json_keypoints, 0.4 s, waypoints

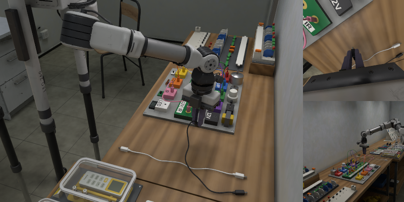R 720 -140 96, -1 -2 -100, 94 -33 0, 11. Base. Camera 799 -908 677, -25 80 -55, 95 30 0
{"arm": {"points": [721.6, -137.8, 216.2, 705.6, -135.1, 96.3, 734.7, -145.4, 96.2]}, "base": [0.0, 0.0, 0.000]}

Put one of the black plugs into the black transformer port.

{"arm": {"points": [764.4, -65.0, 212.4, 736.7, -82.1, 96.5, 751.6, -95.4, 96.6]}, "base": [-0.1, 0.0, 0.000]}
